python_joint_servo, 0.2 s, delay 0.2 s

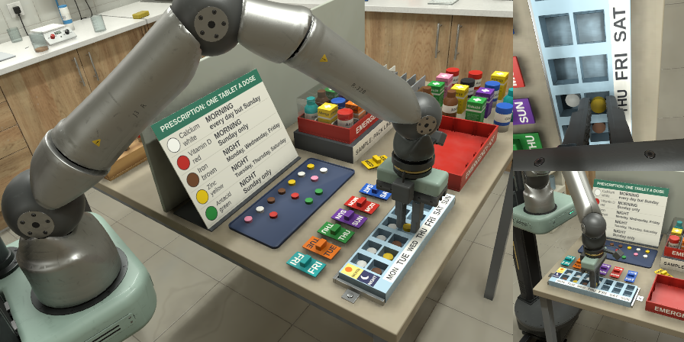R joints 28 47 -1 83 1 50 -41, 566 -293 858, 0 0 -100, 20 -98 0, 17. Torso joints 505. Camera 1 -662 1412, 47 71 -53, 78 -61 -13
arm.servo_j([0.496, 0.822, -0.020, 1.455, 0.022, 0.869, -0.721])
arm.gripper.move(0.017)
torso.move(0.505)

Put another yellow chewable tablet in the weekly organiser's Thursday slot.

arm.gripper.move(0.028)
